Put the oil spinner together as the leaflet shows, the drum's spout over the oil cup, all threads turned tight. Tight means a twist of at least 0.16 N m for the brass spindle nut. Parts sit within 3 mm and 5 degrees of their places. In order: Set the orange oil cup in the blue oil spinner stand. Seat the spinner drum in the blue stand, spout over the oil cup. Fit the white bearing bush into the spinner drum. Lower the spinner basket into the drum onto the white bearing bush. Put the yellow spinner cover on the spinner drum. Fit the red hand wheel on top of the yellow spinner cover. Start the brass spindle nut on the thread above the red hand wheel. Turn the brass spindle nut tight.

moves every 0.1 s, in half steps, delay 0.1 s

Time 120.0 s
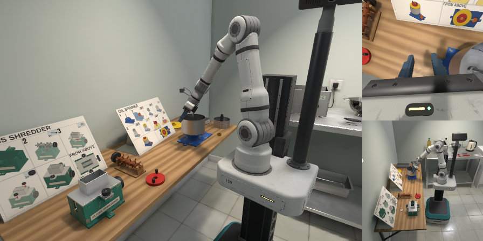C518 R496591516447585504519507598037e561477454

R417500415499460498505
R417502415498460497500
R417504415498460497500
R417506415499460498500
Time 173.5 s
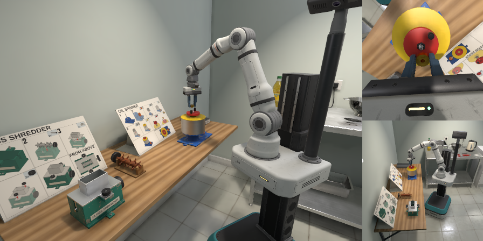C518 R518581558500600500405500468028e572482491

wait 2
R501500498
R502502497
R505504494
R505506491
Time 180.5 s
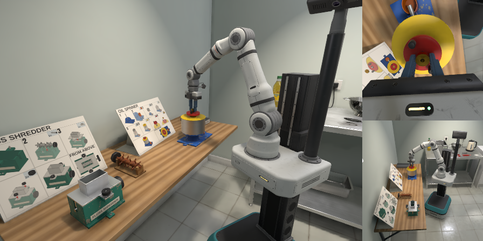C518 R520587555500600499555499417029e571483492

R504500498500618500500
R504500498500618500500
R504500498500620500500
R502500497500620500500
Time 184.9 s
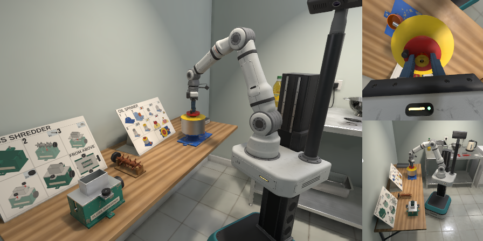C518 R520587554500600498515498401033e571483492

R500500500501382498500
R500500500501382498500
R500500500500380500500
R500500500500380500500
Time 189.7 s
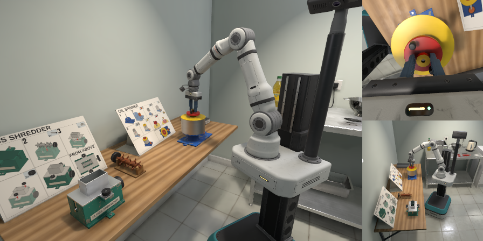C518 R520588555501600498430501571032e571483492

R500500500501380498500
R500500500500382500500
R500498500500382500500
R500498500500380500500
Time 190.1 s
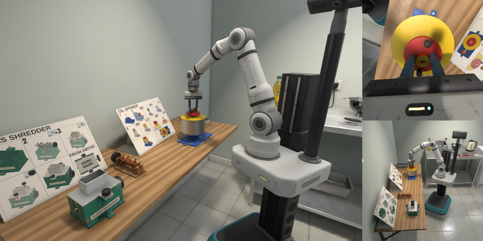C518 R520588555501600499400500496032e571483492

R500500500501380498500
R500500500501382498500
R500500500501382498500
R500500500500380500500
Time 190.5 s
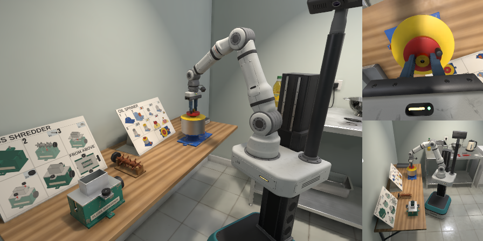C518 R520587555501600499436500423032e571483492

R500500500500380500500
R500500500500382500500
R500500500501382498500
R500500500501380498500
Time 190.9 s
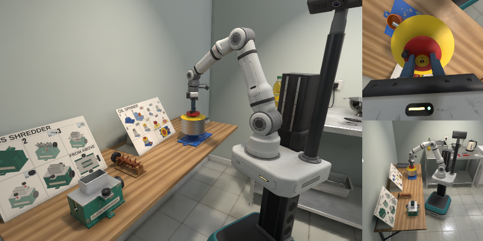C518 R520588554500600499514499401032e571483492

R500500500501380498500
R500500500500382500500
R500498500500382500500
R500498500500382500500
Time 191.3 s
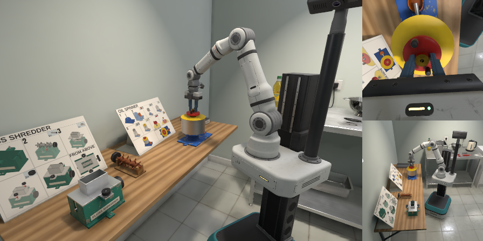C518 R520588555501600499583499444032e571483492

R500500500501380498500
R500500500501380498500
R500500500500396500492
R500500500500474500500
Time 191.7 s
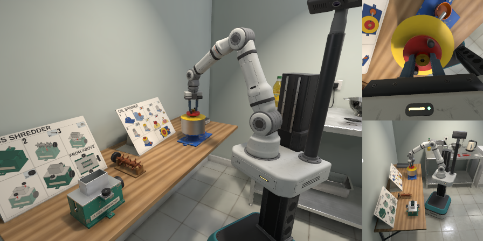C518 R520587555501600499597499524032e571483492

R500500500500560500500
R500500500500608500500
R500500500499618502500
R501500498499620502494
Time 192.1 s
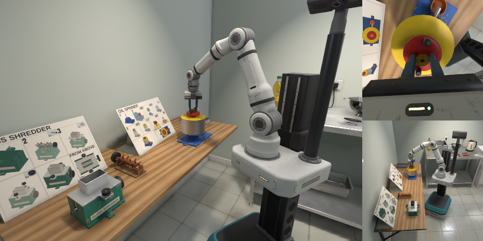C518 R520588555501600499599499485029e571483492

R501500498500620500500
R503500500500620500500
R503500500500618500500
R503500500499618502500
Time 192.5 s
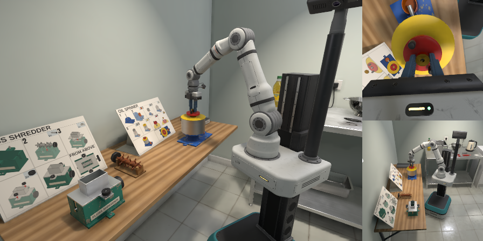C518 R520588555501600499555498417029e571483492

R504500498499620502500
R504500498500620500500
R504500498500620500500
R502500497500618500500
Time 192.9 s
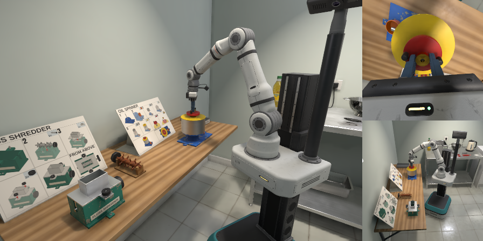C518 R520588555500600499475499403029e571483492

R502500497498618499500
R502500497497620500500
R502500497499620502500
R501500496499620502500
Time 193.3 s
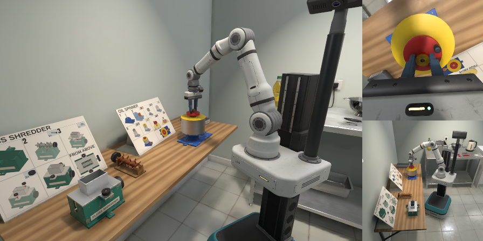C518 R520588555501600499411500454029e571483492

R501500496499618502500
R501500496499618502500
R501500496499618502500
R501500496499620502500
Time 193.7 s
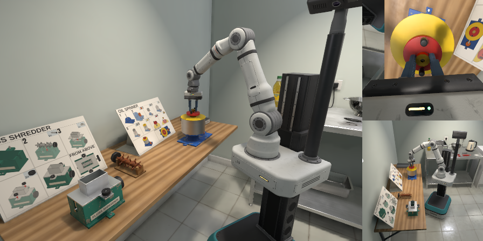C518 R520588555501600500406501534029e571483492

R501500496499620502500
R501500496499620502500
R500500497499618502500
R500500497499618502500
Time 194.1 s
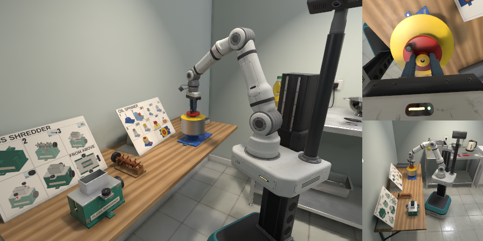C518 R520588555501600499463501593029e571483492

R500500497499620502500
R500500497499620502500
R500500497499612502500
R500500497500572500500
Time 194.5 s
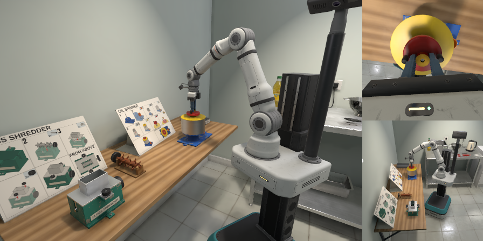C518 R520588555501600499543501590029e571483492

R500500497500530500500
hold
hold
R500500497500454500510
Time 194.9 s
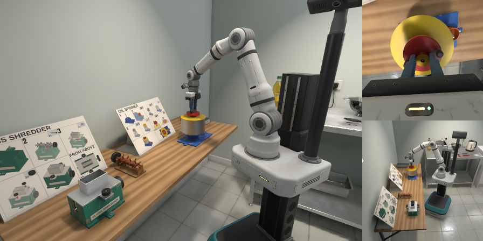C518 R520588555501600499563500578029e571483492

R500500497500410500504
R500500497500386500500
R500500500500384500500
R500498500501386498500
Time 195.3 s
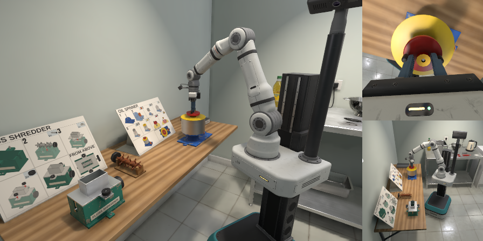C518 R520588554500600499508501600033e571483492

R500500500501388498500
R500500500501386498500
R500500500498386499500
R500500500498386499500
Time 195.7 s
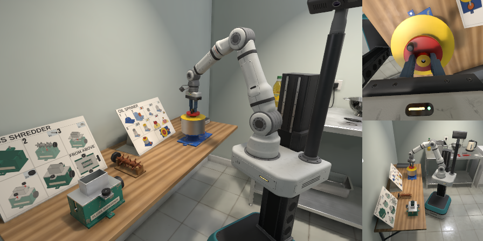C518 R520588555501600499434501575033e571483492

R500500500500386500500
R500500500500386500500
R500498500500388500500
R500500500501388498500
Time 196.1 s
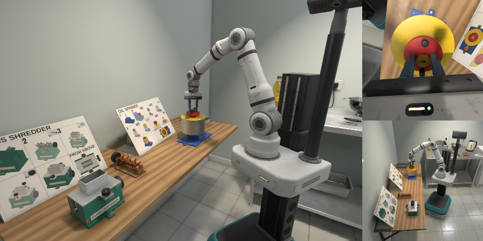C518 R520588554501600498400501505033e571483492

R500500500501386498500
R500500500500386500500
R500500500500386500500
R500500500500386500500
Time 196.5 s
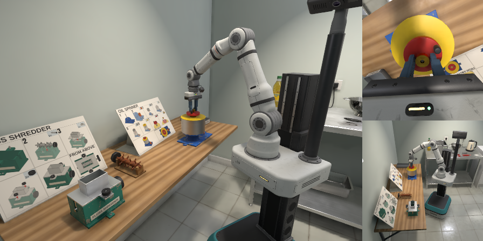C518 R520588555501600499426499433033e571483492

R500498500501386498500
R500498500501386498500
R500500500500386500500
R500500500500388500500
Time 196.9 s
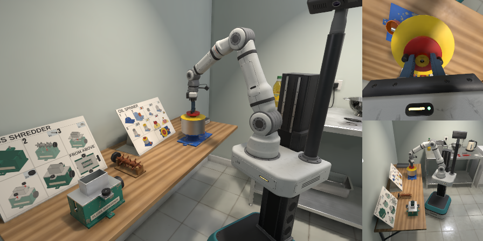C518 R520588555501600499497499400033e571483492

R500500500500388500500
R500500500501386498500
R500500500501386498500
R500500500500386500500
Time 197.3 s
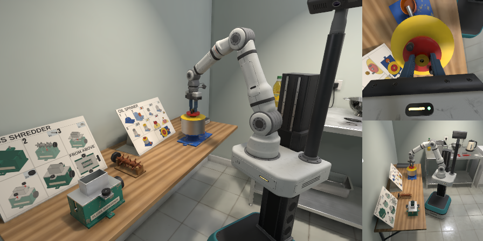C518 R520588554501600499569498428033e571483492

R500500500500386500500
R500500500500386500500
R500500500500402500491
R500500500500476500500
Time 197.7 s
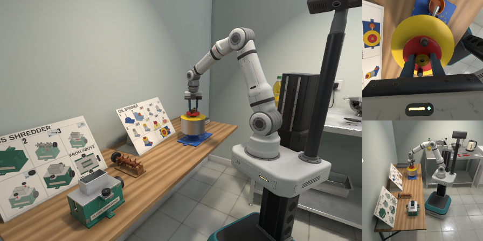C518 R520588554501600498600499499033e571483492

R500500500500556500500
R500500500500604500500
R501500498500614500500
R503500500500614500495
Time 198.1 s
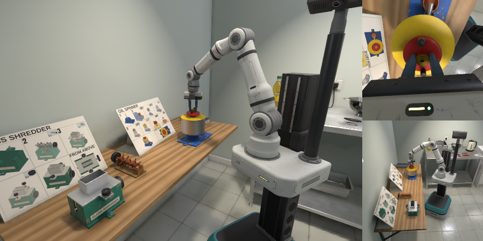C518 R520588555501600499593499462029e571483492

R503500500500614500500
R503500500500614500500
R503500500499614502500
R504500498499614502500
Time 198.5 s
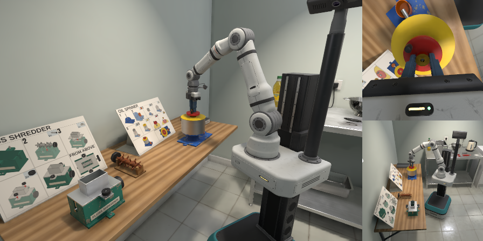C518 R520588555501600499538499407028e571483492

R504500498500614500500
R504500498500614500500
R504500498500614500500
R504500495500614500500
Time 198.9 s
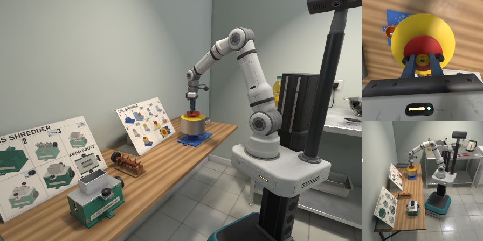C518 R520588555500600499460499408028e571483492

R504500495497614500500
R504500495497614500500
R504500495497612500500
R502500494499612502500
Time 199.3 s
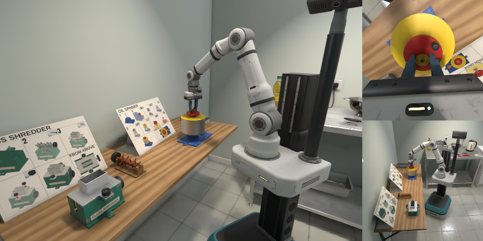C518 R520588555501600499406500465028e571483492

R502500494499614502500
R502500494497614500500
R501500496497614500500
R501500496499614502500
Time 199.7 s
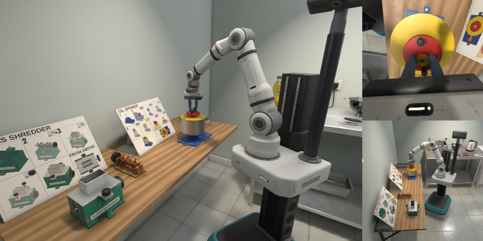C518 R520588555501600499409501542028e571483492

R499500494499614502500
R499500494499614502500
R498500496499614502500
R498500496499614502500
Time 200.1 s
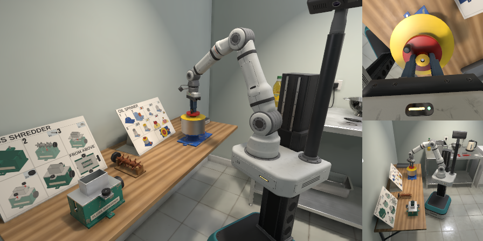C518 R520588555501600499467501594028e571483492

R498500496500614503500
R500500497500614503500
R500498497499598502510
R498498499500526500504
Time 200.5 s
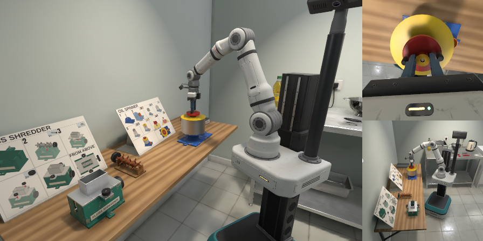C518 R520588555501600499544501590028e571483492

R498498499500446500500
R498500499500402500500
R500500500500392500500
R500500500500390500500
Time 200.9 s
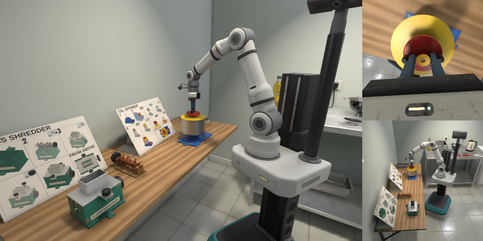C518 R520588554501600499511501599032e571483492

R500500500500390500500
R500500500500390500500
R500500500500390500500
R500500500501392498500
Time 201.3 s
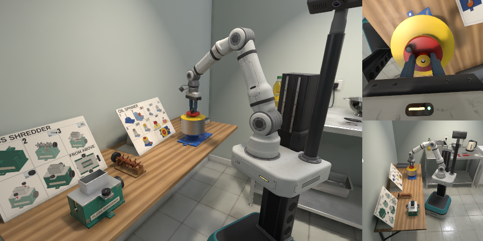C518 R520588554501600499438501579032e571483492

R500500500501392498500
R500500500500390500500
R500500500500398500500
R500498500500434500500
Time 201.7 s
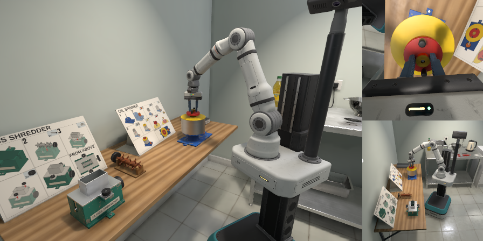C518 R520588555501600499401501514032e571483492

R500498500500472500500
R500500500
hold
R500500500500506500492
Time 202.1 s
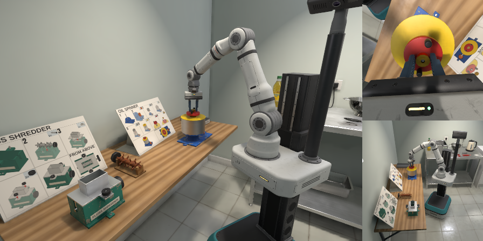C518 R520588555500600499400500493032e571483492

R500500500500526500500
R500500500500550500500
R500500500500564500500
R501500498500566500500
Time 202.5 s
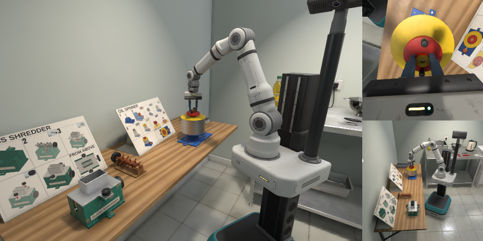C518 R520588555500600499401501517029e571483492

R501500498500564500500
R501500498500560500494
R501500498500558500500
R501500498499558502500
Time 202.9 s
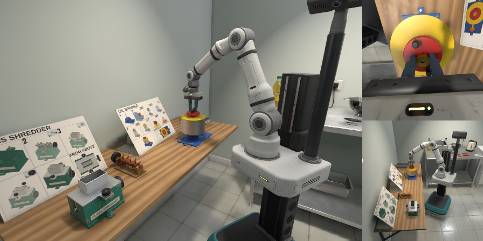C518 R520588555501600499418501557028e571483492

R501500498499558502500
R501500498500558500500
R501500498500558500500
R502500497500556500500
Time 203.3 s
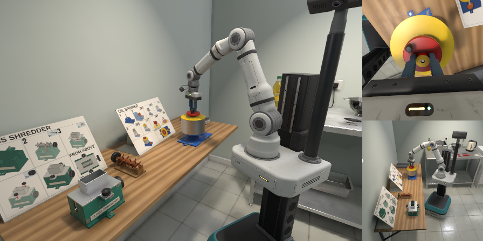C518 R520588555501600499447501585028e571483492

R500500500500488500500
hold
hold
hold
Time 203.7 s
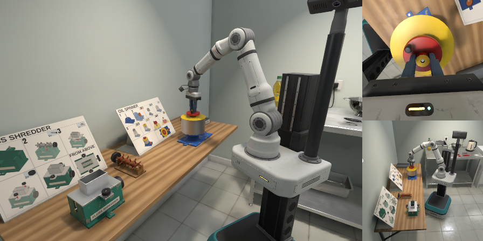C518 R520588555501600499448501585028e571483492

hold
R500500500500524500500
R500500500500548500500
R500500500500562500500
R500500500500564500500
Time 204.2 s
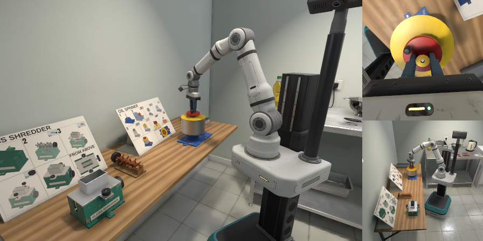C518 R520588555501600499461501592028e571483492

R500500500500564500500
R500500500500562500504
R501500498502540501500
hold
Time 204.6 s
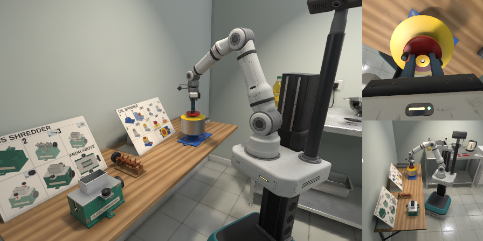C518 R520588555501600499503501600030e571483492

R501498498500504500500
hold
hold
hold
